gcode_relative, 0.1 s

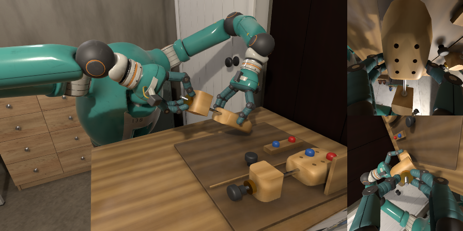R 467 -96 1014, 25 82 -52, -52 -34 -79, 18, tips 0 -17 145, 12 19 146, -12 18 146. L 510 52 924, -16 -52 -84, 95 -31 1, 75, tips 0 47 145, 12 -46 146, -12 -43 147. Base. Camera 789 -464 1160, -66 65 -37, 72 69 -8

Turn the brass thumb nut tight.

T1 G91 G1 X0.8 Y-0.2 Z0.3 A2.8 B9.9 C-6.3 S3.2
T2 G91 G1 X0.0 Y0.0 Z0.0 A0.0 B0.0 C0.0 S60.2
